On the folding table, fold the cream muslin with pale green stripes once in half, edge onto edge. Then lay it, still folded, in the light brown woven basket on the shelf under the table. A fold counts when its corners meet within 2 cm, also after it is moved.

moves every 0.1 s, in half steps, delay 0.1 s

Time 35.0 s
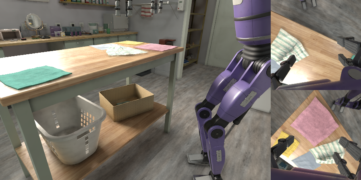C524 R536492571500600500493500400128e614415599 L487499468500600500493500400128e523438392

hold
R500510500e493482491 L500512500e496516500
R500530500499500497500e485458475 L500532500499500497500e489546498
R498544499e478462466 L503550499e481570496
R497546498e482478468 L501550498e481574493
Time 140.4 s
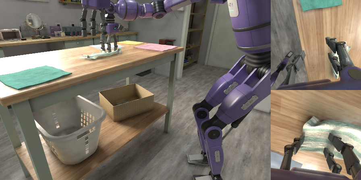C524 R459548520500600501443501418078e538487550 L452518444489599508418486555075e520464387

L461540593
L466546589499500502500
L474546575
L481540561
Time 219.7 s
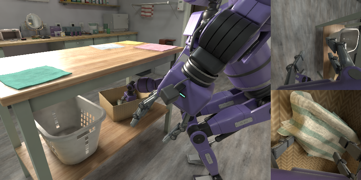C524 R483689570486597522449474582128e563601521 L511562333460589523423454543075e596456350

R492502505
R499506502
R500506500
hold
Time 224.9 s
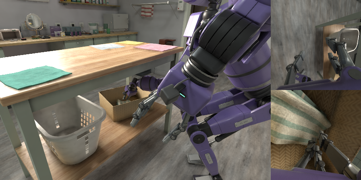C524 R479679593470581550457442569005e569604525 L511562334460589523423454543075e596456350

R496518502
R501514498
R501512498
R500510500
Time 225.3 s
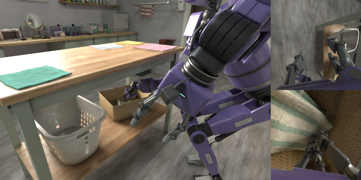C524 R478683594469580551458440568005e567603526 L511562333460589523423454543075e596456350

R500506500
R503502499
R504500500
R507500500
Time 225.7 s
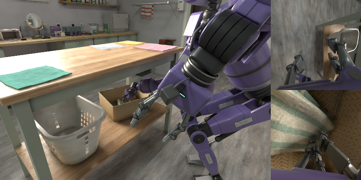C524 R479684594469580551458440568005e567603526 L511562333460589523423454543075e596456350

R507500500
R508502498
R507500500
R504498500
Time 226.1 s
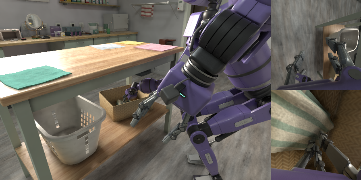C524 R480684594469580551458440568005e569604525 L511562333460589523423454543075e596456350

R502494501
R502488501
R500480500
R502476497498500499500
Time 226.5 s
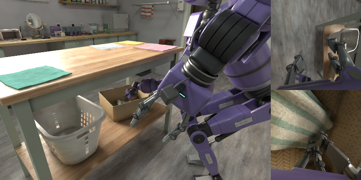C524 R481682594469580551458440568005e570604525 L511562334460589523423454543075e596456350

R509476493493500496512
R513472489486500492500
R519468483482500487534
R518476481484500488500
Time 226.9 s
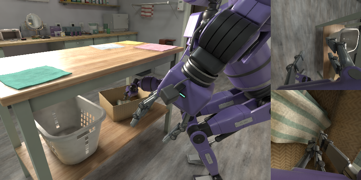C524 R483675592472585545456447572005e572605524 L511562334460589523423454543075e596456350

R517488482484500491540
R515496483486500492540e502500508
R513496487488500493540
R513498487490500494529
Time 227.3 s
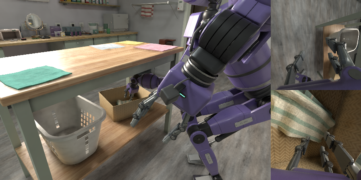C524 R486673588478591535452459577064e572605525 L511562334460589523423454543075e596456350

R511498486490500494531
R512500484491500492500
R513500487490500494532
R513500487490500494500
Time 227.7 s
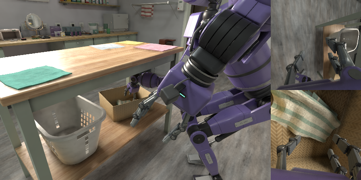C524 R489672585483594528450467580107e572605524 L511562334460589523423454543075e596456350

R511500490491500495516
R507500492493500496500
R505500496
hold
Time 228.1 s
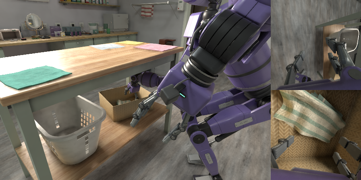C524 R491672583486596522449474582128e572605525 L511562333460589523423454543075e596456350

hold
hold
R497494498505500503500
R494484494512500507500
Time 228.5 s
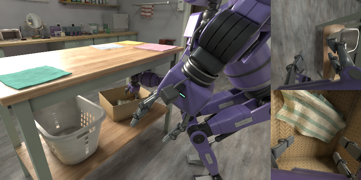C524 R491672582485596524450472582128e572605524 L511562334460589523423454543075e596456350

R489472491521500512500
R484460488528500516500
R483454485529500517500
R484454484531500518500
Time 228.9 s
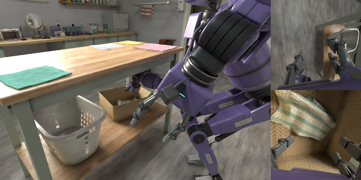C524 R488664580475588541454452575128e579608516 L511562334460589523423454543075e595456350

R485454482533500519500
R489452480533500519500
R492450479533500519500
R493450477530500520500
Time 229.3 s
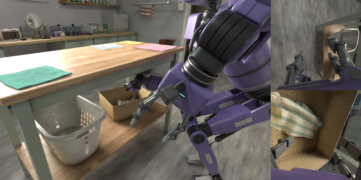C524 R486653575463570561463429560128e586609505 L511562333460589523423454543075e596456350

R495448474531500518500e534500462
R498446468533500519500e534500462
R506442459533500519500e540498456
R513438450529500517500e542494453
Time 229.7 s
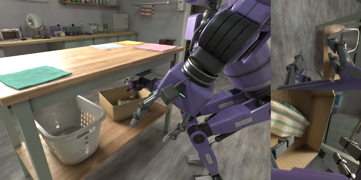C524 R486640568454548575474412541128e594609496 L511562334460589523423454543075e595456350

R522442443522500513500e544492454
R530454446514500508500e545496471
R524470459509500505500e540500496
R517484475e524500503
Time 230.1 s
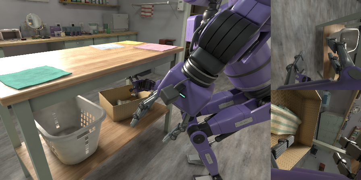C524 R491630557451535580481406530128e604608490 L511562333460589523423454543075e595456350

R507494488e509500501
hold
R500500500
hold
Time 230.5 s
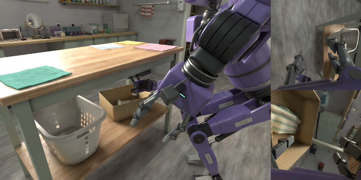C524 R492629555451535580481406530128e605608490 L511562333460589523423454543075e596456350

hold
hold
hold
hold
